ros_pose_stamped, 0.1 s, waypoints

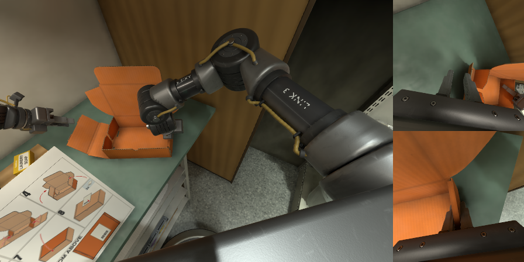R 575 -17 813, 49 -11 -86, -20 -98 1, 9. L 652 367 881, 41 -50 -76, -18 -86 47, 25. Base. Camera 122 -17 1387, 59 -14 -80, -23 -97 0
right_pose: {position: {x: 0.5753, y: -0.0169, z: 0.8131}, orientation: {x: 0.961, y: -0.094, z: 0.260, w: 0.032}}
right_gripper: {position: 0.0091}
left_pose: {position: {x: 0.6519, y: 0.3668, z: 0.8807}, orientation: {x: 0.938, y: -0.032, z: 0.227, w: 0.258}}
left_gripper: {position: 0.0246}
base: {forward: 0.0000, left: 0.0000, turn_left: 0.000}

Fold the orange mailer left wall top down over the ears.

right_pose: {position: {x: 0.5755, y: -0.0172, z: 0.8112}, orientation: {x: 0.961, y: -0.092, z: 0.256, w: 0.036}}
right_gripper: {position: 0.0000}
left_pose: {position: {x: 0.6521, y: 0.3637, z: 0.8728}, orientation: {x: 0.939, y: -0.028, z: 0.228, w: 0.257}}
base: {forward: -0.0001, left: 0.0000, turn_left: -0.001}
